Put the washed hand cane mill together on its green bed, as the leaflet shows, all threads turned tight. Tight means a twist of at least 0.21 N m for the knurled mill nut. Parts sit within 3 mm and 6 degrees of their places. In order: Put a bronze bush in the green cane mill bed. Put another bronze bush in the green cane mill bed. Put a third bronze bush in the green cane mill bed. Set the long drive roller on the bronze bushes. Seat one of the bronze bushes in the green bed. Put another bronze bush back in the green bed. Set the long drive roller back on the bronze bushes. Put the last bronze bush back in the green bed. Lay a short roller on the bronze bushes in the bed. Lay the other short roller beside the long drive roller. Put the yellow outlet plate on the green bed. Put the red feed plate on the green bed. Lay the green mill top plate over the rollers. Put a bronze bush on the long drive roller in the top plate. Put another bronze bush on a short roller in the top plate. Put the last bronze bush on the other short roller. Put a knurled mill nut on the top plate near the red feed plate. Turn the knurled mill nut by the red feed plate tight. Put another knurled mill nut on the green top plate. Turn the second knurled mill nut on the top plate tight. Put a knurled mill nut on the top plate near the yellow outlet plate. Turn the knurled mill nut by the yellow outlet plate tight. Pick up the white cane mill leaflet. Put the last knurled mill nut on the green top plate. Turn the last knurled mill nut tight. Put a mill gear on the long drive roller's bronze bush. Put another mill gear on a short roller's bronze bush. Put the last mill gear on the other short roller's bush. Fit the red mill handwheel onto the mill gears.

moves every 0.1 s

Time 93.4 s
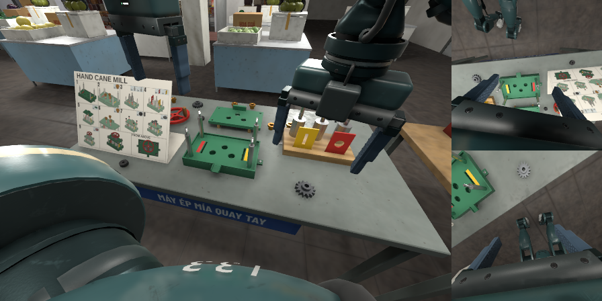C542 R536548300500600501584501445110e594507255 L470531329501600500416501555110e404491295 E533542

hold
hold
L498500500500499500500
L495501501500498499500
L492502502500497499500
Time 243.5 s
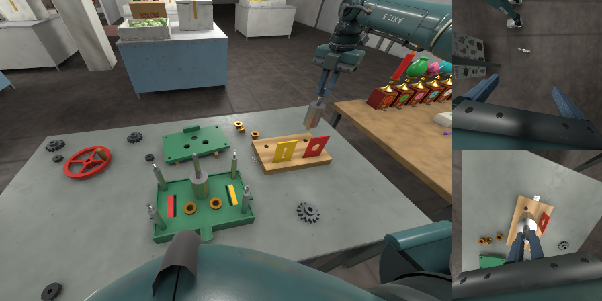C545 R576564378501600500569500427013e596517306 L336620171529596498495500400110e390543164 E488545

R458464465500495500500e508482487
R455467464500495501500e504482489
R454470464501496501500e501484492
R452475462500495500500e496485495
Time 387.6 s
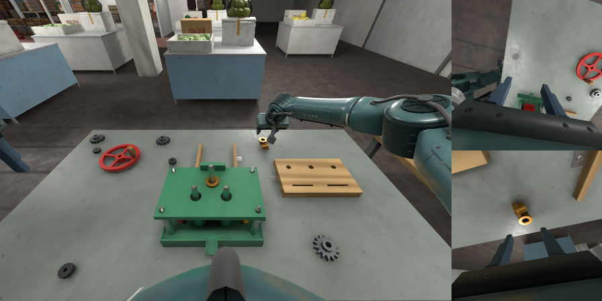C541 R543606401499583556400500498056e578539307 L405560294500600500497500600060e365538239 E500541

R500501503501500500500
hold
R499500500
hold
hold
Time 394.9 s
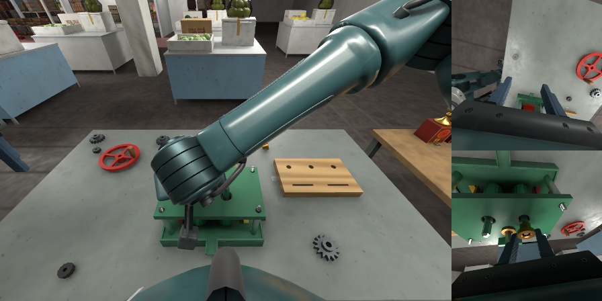C541 R481580311484582555404500472034e554502300 L405560294500600500497500600060e366538239 E500541

R500505500
R500505500
R500505500
R500506500
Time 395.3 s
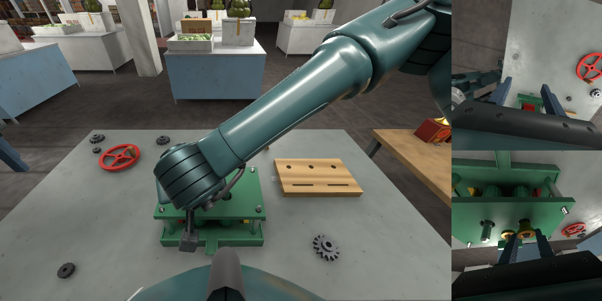C541 R481583311484582555404500472034e553503300 L405560294500600500497500600060e365538239 E500541

R500506500e497500500
R500506500
R500505500
R500505500
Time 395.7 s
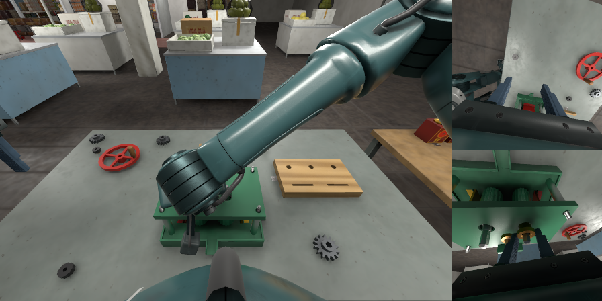C541 R481585311484582555404500472034e552504301 L405560294500600500497500600060e366538239 E500541

R500505500
R500505500
R500506500
R500505500500500500512
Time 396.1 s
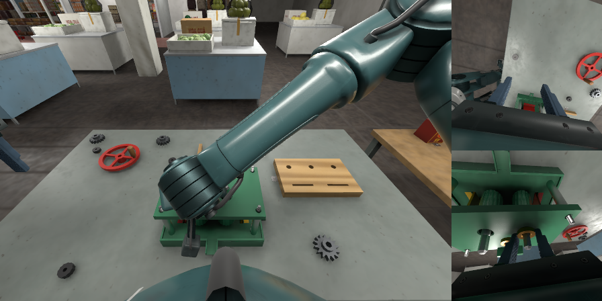C541 R481588311484582555404500472034e551505301 L405560294500600500497500600060e365538239 E500541

hold
hold
R500500500
hold
hold
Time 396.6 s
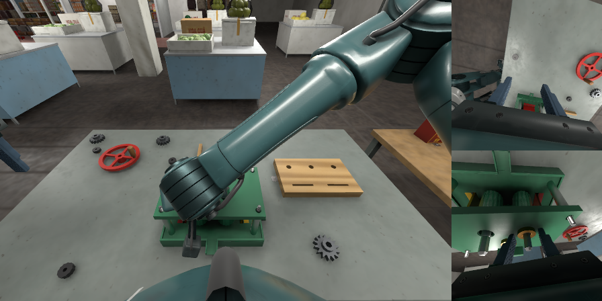C541 R481588311484582555404500472046e551505302 L405560294500600500497500600060e365538239 E500541

hold
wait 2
R500492500
R500483500
R500470501
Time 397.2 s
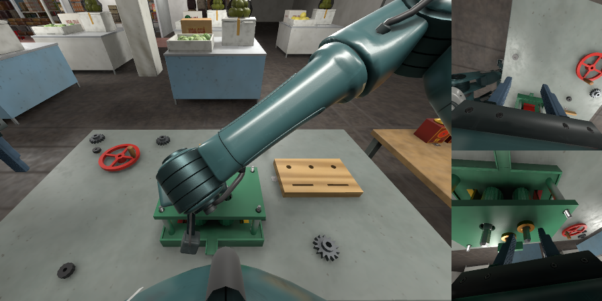C541 R481585311484582555404500472046e552504301 L405560294500600500497500600060e366538239 E500541

R500462500500500500506
R499456500
R499459500500500500505e511480487
R500469501
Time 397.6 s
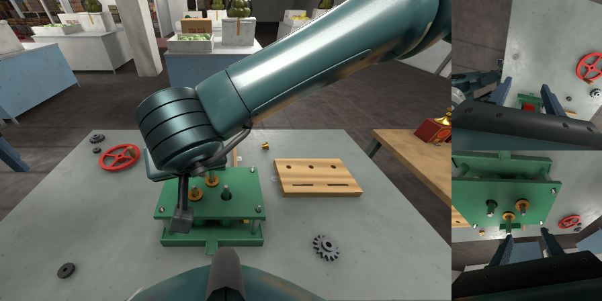C541 R481567311484582555404500472056e558496296 L405560294500600500497500600060e365538239 E500541

R500480501
R500491500
R500497500
hold
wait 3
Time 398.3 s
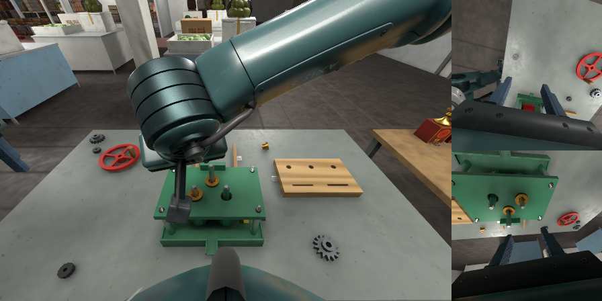C541 R481562311484582555404500472056e560493294 L405560294500600500497500600060e365538239 E500541

B499499503
B496498510
B492495521
B487492533
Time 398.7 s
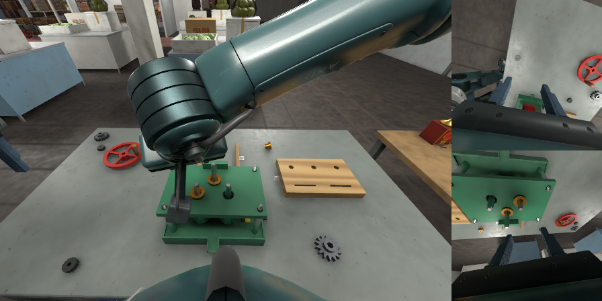C542 R481562311484582555404500472056e560493294 L405560294500600500497500600060e366538239 E500541

B483489544
B479486554
B477484561
B475483567
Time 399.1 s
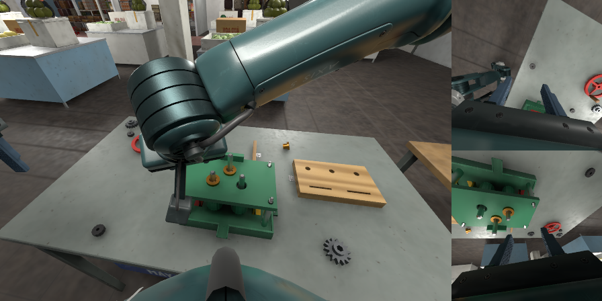C541 R481562311484582555404500472056e559493294 L405560294500600500497500600060e366538234 E500541

B473482573
B472481577
B471480579
B471479578
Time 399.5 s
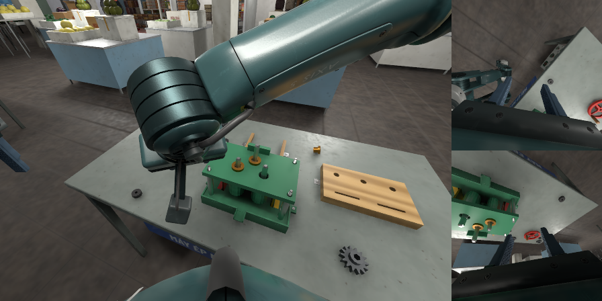C541 R481562311484582555404500472056e560493294 L405560294500600501497499600060e366538239 E500541

B471480576
B473481573
B474483569
B477485561
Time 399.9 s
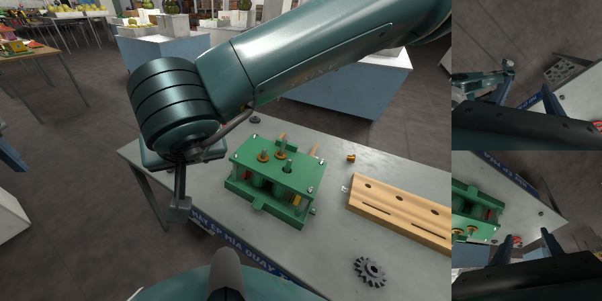C541 R481562311484582555404500472056e560493294 L405560294500600501497499600060e366538239 E500541

B480487552
B484489543
B488492533
B492495522
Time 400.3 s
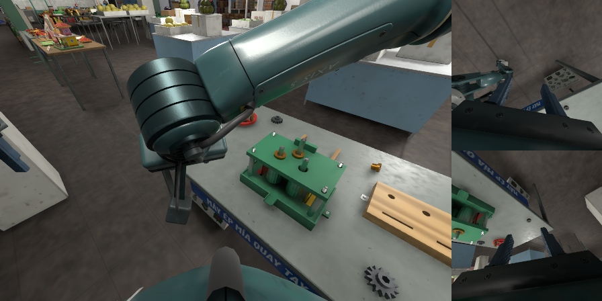C541 R481562311484582555404500472056e559493295 L405560294500600501497499600060e366538237 E500541

B496498511
B499499506
B499497511
B498495523
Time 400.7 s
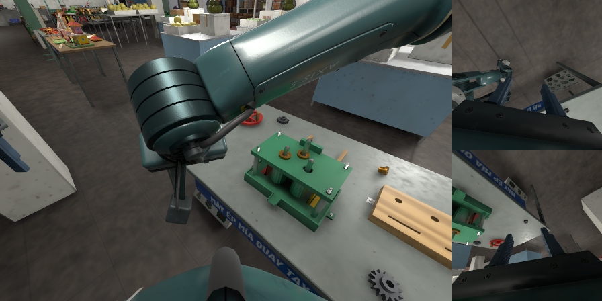C541 R481562311484582555404500472056e560493294 L405560294500600500497500600060e366538239 E500541

B498493535
B497490546
B496488555
B496487562
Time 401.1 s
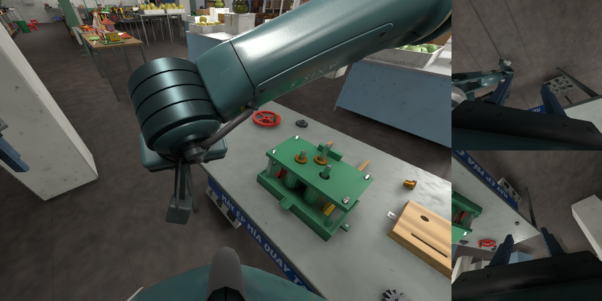C541 R481562311484582555404500472056e560493294 L405560294500600500497500600060e365538239 E500541

B496485569
B495484573
B495484577
B495483579
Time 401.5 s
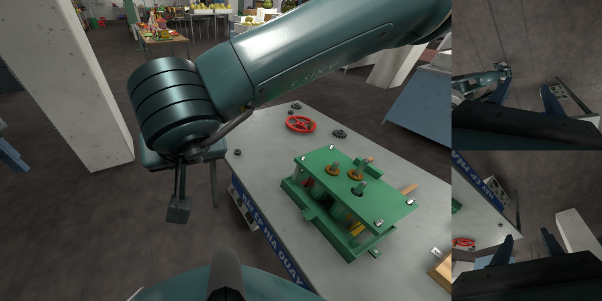C541 R481562311484582555404500472056e558493296 L405560294500600500497500600060e366538234 E500541

B496483579
B496483577
B496484573
B496486568
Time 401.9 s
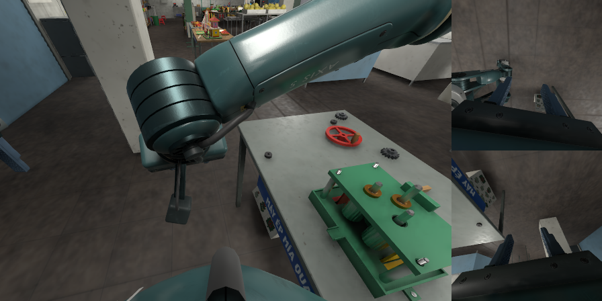C541 R481562311484582555404500472056e559493294 L405560294500600501497499600060e365538239 E500541

B496487562
B496489554
R500500500 B497491544
B498493534
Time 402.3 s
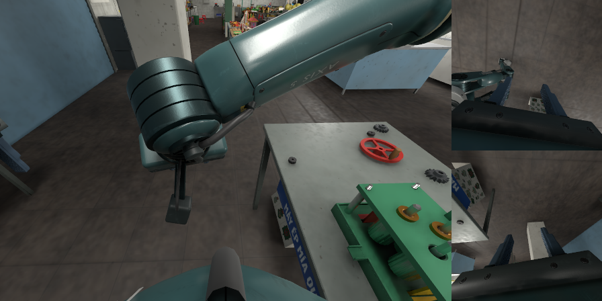C541 R481562311484582555404500472056e559493295 L405560294500600501497499600060e366538237 E500541

B499495523
B499498511
hold
hold
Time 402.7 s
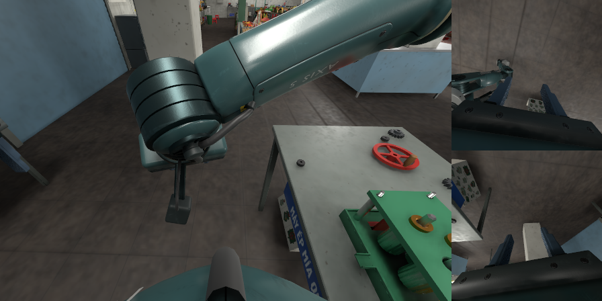C541 R481562311484582555404500472056e559493294 L405560294500600501497499600060e365538239 E500541

hold
hold
hold
E497500
E481500
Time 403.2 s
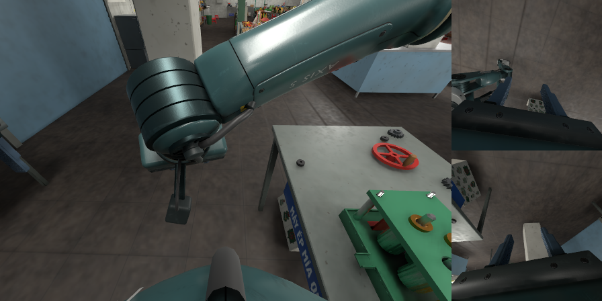C541 R481562311484582555404500472056e559493294 L405560294500600500497500600060e365538239 E500541

E451500
E417500
E387500
E369500
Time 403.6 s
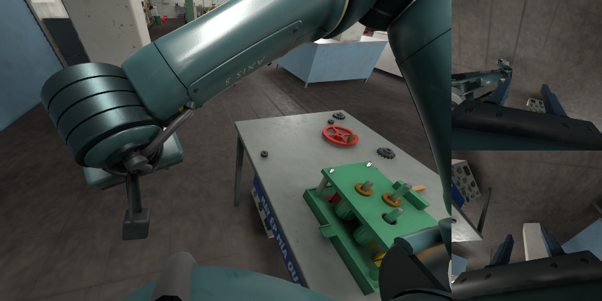C541 R457562302469582548416500446056e537493309 L390560264499600500469500595060e368538200 E483541

E365500
E376500
E401500
E437500
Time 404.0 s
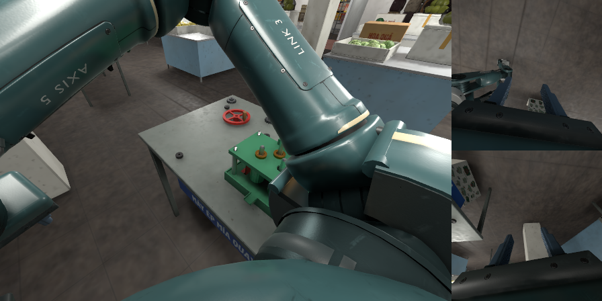C541 R427562273450582528452500412056e494493317 L385560207499600500427500569060e397538140 E455541

hold
hold
hold
hold
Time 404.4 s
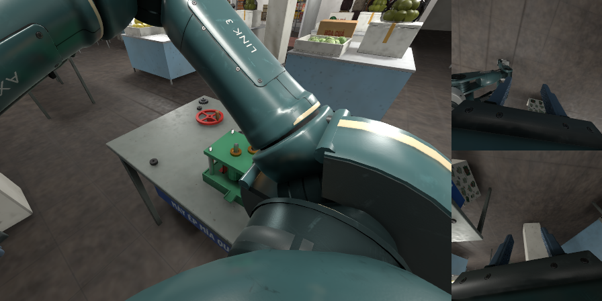C541 R420562260446582519467500406056e480493315 L390560189499600500417500556060e412538125 E446541

hold
hold
R506499509
R513497521500501500500
R521494536500502500500
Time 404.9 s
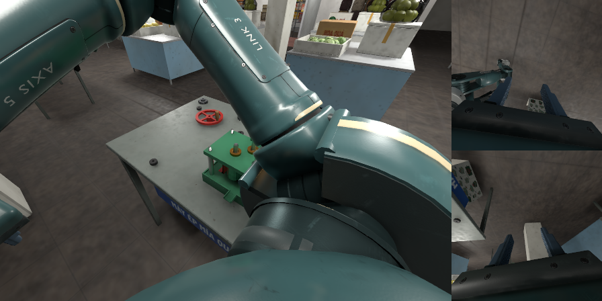C541 R424561267446582520466500406056e483493319 L390560189499600500417500556060e412538125 E446541

R528493546500502500500
R532492553500503500500e554505541
R533492555500503500500e560509539
R534492555500503500500e566515536
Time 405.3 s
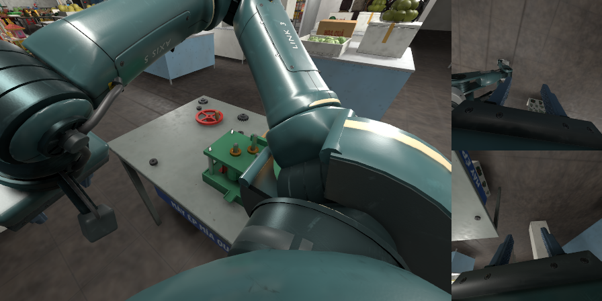C541 R438557289446581521462500407056e505496336 L390560189499600500417499556060e412538125 E446541

R534492555500503499500
R534491555500503499500
R534492555501503500500
R536493554501503500500
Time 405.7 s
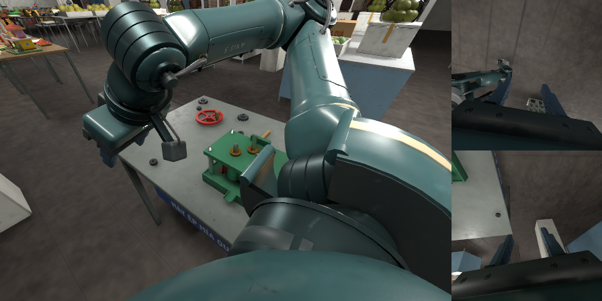C541 R453554313447581524459500409056e536509347 L390560189499600500417500556060e412538124 E446541

R538493552500503499500
R543494548500503499500
R548496544501503500500
R552497539501503500500
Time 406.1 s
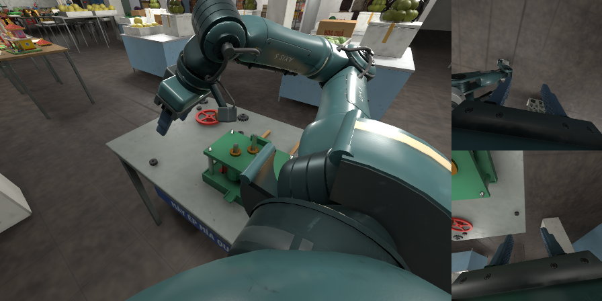C541 R472552333448581526455500411056e563530345 L390560189499600500417500556060e412538124 E446541

R555498536
R556499534500503499500e537555472
R557499534500503499500
R556499533500503500500
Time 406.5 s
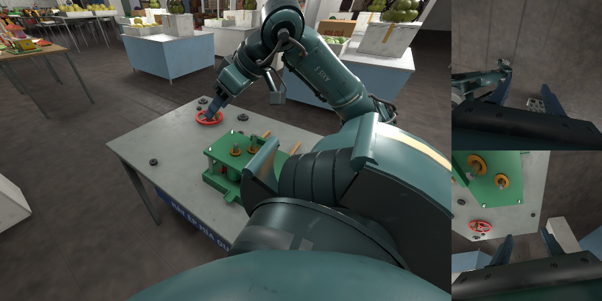C541 R493552346449581527452499412056e580553334 L390560189499600500417500556060e412538125 E446541

R557500534500503499500e522533469
R557500533500503499500e524515467
R557500533500503499500e527502465
R557500533501503500500e526494464
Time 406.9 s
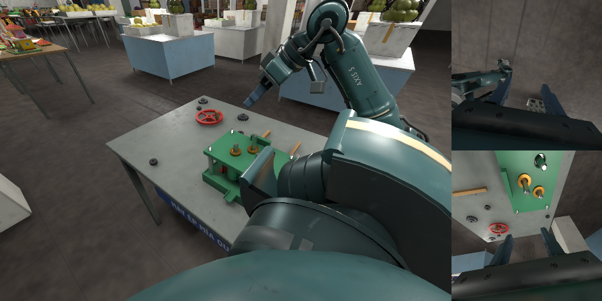C541 R521552362450582529448499415056e590561319 L390560189499600500417500556060e412538125 E446541

R559503532501503500500e521496467
R558510526501503500500e517497468
R558518521500504499500
R557526513500504499500
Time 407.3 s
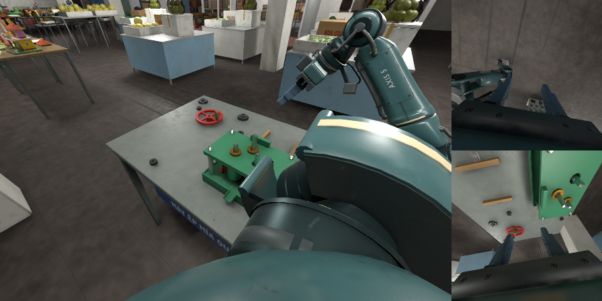C541 R546558372452582532444500417056e598561305 L390560189499600500417500556060e412538125 E446541

R555533507501503500500
R553536503501503500500e502518471
R552537502500503500500e500517475
R551538502500503500500e499514478
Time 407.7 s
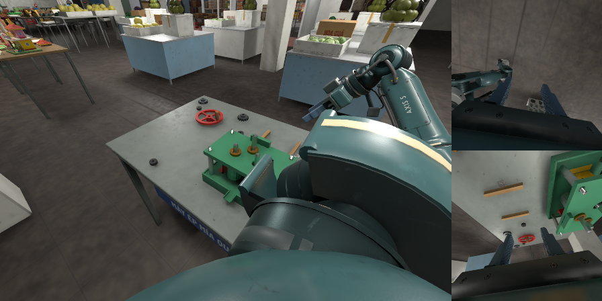C541 R569574373453581534441499419056e600568292 L390560189499600500417500556060e412538125 E446541

R552539502500503499500e499511482
R553539501500503499500e498509486
R552538501500503500500e498507491
R552538502500503500500e499503497
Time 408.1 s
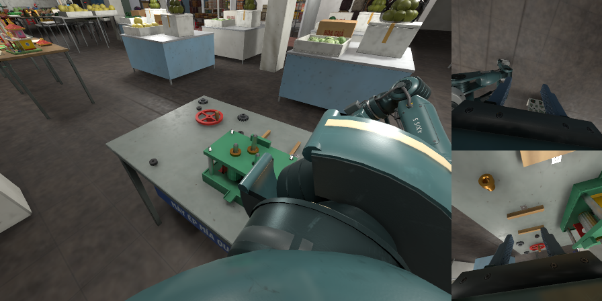C541 R592591374454581536437499422056e599572286 L390560189499600500417500556060e412538125 E446541

R551538502500503499500e499502502
R550537501500503499500e499500507
R548534501e499497512
R536525502501502499500
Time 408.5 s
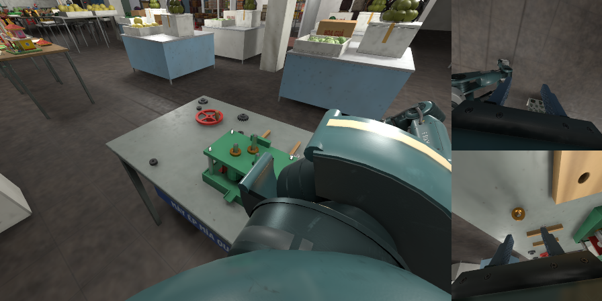C541 R611605374455581537435499424056e599572289 L390560189499600500417500556060e412538125 E446541

R523516502
R511508501
hold
hold
R500499501
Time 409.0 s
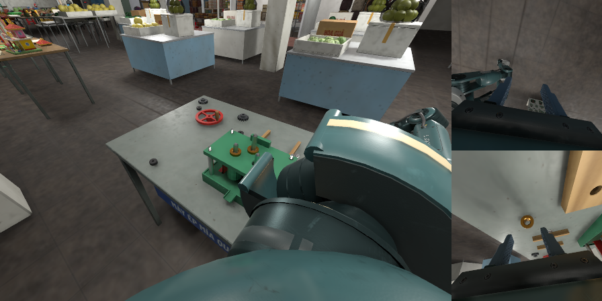C541 R617610374456581539434500425056e599571292 L390560189499600500417500556060e412538125 E446541

hold
R499501501
R497509502
R494517503499501500500
R492524505
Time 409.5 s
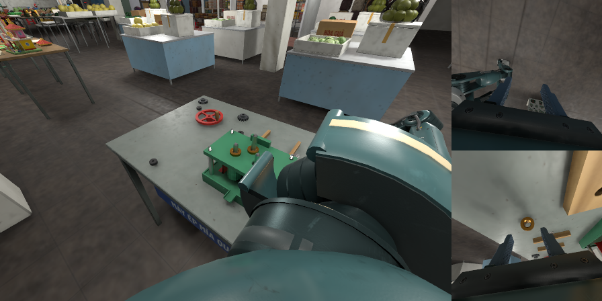C541 R616613375457582538434500425056e598573292 L390560189499600500417500556060e412538125 E446541

R491526506
R492523505
R494516504
R498508503
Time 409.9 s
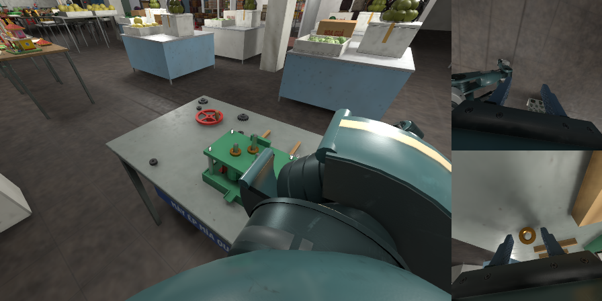C541 R613623377457582538434500425056e596576293 L390560189499600500417500556060e412538125 E446541

hold
R500500500
R499500499500500500475
hold
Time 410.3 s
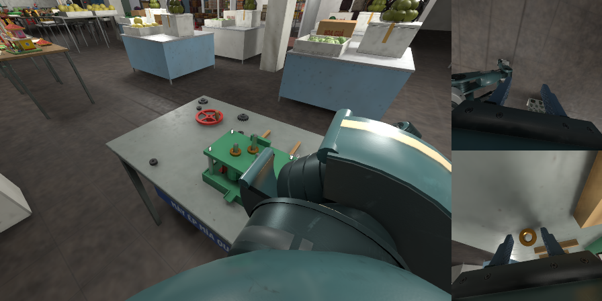C541 R612624377457582538434500425053e596577293 L390560189499600500417500556060e412538125 E446541

R500500500
hold
hold
hold
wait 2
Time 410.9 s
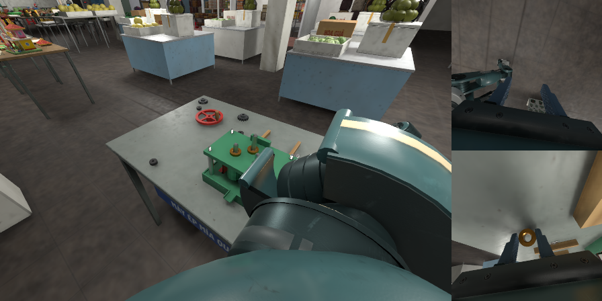C541 R612624377457582538434500425034e596577293 L390560189499600500417500556060e412538125 E446541

R500490500
R498479499499502500500e503497495
R490468495494510498500e505497484
R482461491489519496500e508493477
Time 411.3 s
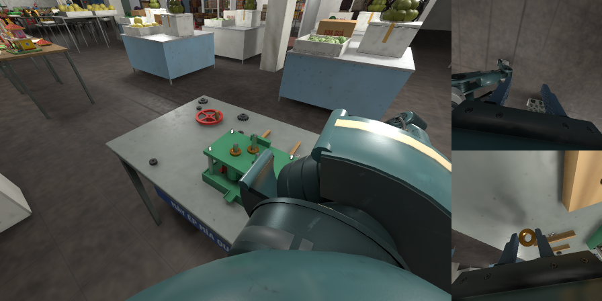C541 R611616376460584538429498430034e597575290 L390560189499600500417500556060e412538125 E446541

R475455488485524495500e510485479
R473454486484526496500e510480489
R472453486484527495500e510476498
R473453486484527495500e509474508
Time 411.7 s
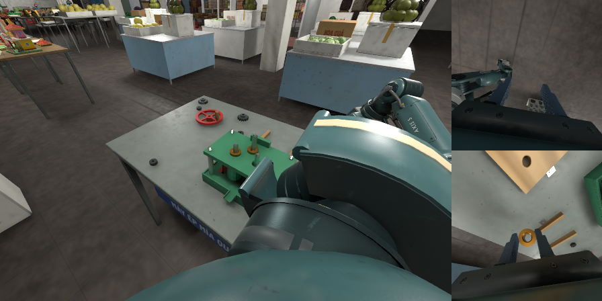C541 R599593370483595527406493468034e601568284 L390560189499600500417500556060e412538125 E446541

R472453485483528495500e510462514
R472455484483528496500e511445513
R467459483483528497500e508436513
R462466481483528499500e503438512 Le501498499
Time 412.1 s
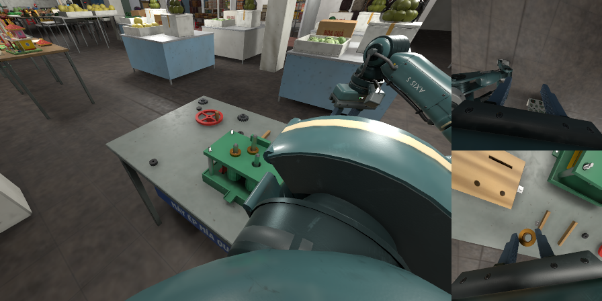C541 R588577364495599510400495504034e605547289 L390561189499600500417500556060e412538125 E446541

R456475480484528503500e498445510
R451483478484528506500e495454508
R447490477485528508500e495473508
R443495476486528510500
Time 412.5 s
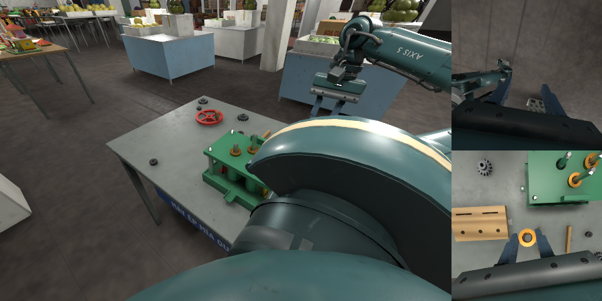C541 R567569355489599490411495545034e604528293 L390560189499600500417500556060e412538125 E446541

R443498477487528511500
R442498477486528512500
R441498478486528512500e500507505
R442498479487528511500e501511504
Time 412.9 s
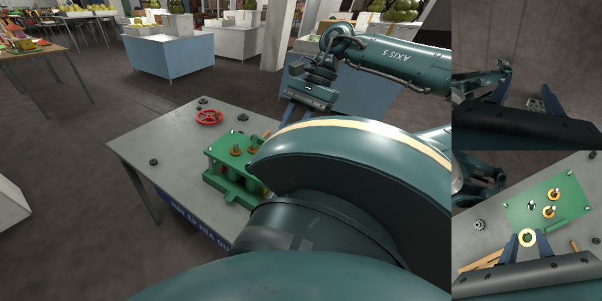C541 R539568343465591479442496581034e603527296 L390560189499600500417500556060e412538125 E446541

R444497481489527512500
R449498483491524512500
R468504490495516509500
R485510496498508505500
